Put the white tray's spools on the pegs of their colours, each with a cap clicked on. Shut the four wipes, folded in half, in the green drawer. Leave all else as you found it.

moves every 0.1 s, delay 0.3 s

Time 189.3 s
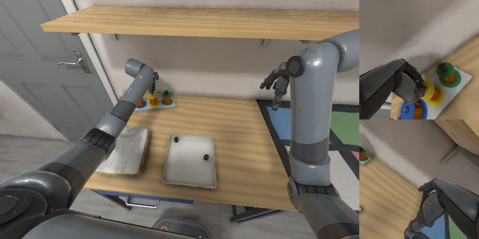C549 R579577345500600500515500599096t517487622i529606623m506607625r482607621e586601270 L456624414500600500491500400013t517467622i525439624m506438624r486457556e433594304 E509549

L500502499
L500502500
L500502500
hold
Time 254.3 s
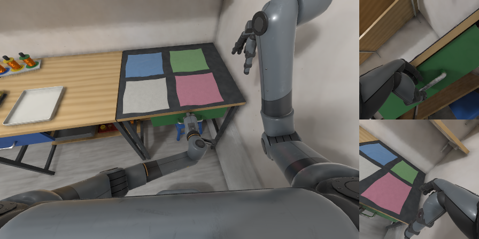C557 R554574361500600500495500600096t517487622i529606623m506607625r482607621e576599289 L513667351491582556513557419028t517476624i525432624m506431625r487460567e444616264 E497557

L500500500
hold
hold
hold
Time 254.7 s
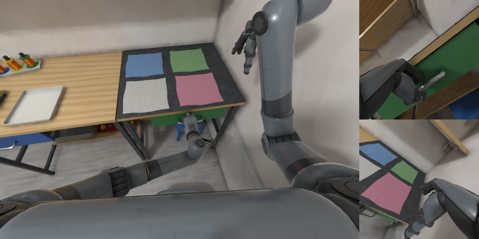C557 R554574361500600500495500600096t517487622i529606623m506607625r482607621e576599290 L513669352491582557513558419028t517476624i525432624m506431625r487460567e446616265 E497557

hold
L499500500
hold
L499501499502500500500
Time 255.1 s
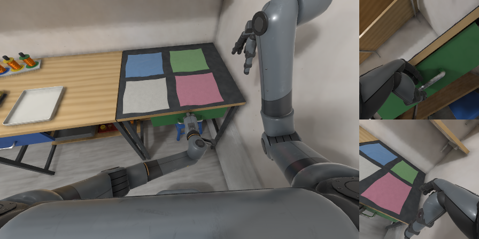C557 R554574361500600500495500600096t517487622i529606623m506607625r482607621e576599289 L513668352491582557513557419028t517476624i525432624m506431625r487460567e445616264 E497557

L500501498505500500500
L500501498507500501500
L501501499507500501500
L500502499507500501500
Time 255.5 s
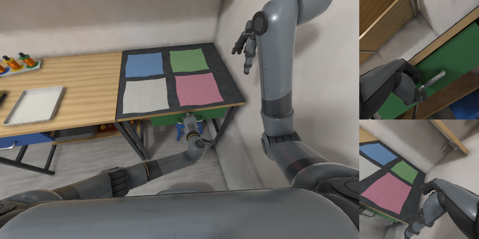C557 R554574361500600500495500600096t517487622i529606623m506607625r482607621e576599289 L512669352491581558513559420028t517476624i525432624m506431625r487460567e445616264 E497557

L500502499506500501500t500499500
L500502500505500501500
L500502501504500501500m500501500
L500503503503500500500
